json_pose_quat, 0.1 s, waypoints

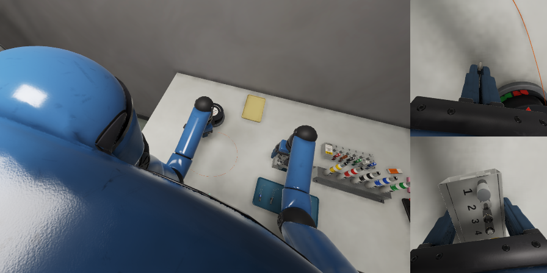R 557 -78 820, 0 0 -100, -28 96 0, 74. L 435 300 838, -1 0 -100, 56 83 -1, 8. Base. Camera 84 38 1606, 39 28 -88, 59 -81 0
{"right": {"position": [0.557, -0.078, 0.820], "rotation": [0.001, 0.143, -0.990, 0.002], "gripper": 0.074}, "left": {"position": [0.435, 0.300, 0.838], "rotation": [0.004, -0.293, -0.956, 0.002], "gripper": 0.008}, "base": [0.000, 0.000, 0.000]}

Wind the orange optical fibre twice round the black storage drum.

{"right": {"position": [0.557, -0.078, 0.822], "rotation": [0.001, 0.145, -0.989, -0.001], "gripper": 0.064}, "left": {"position": [0.466, 0.273, 0.848], "rotation": [0.003, -0.297, -0.955, 0.002], "gripper": 0.000}, "base": [0.001, 0.000, 0.000]}
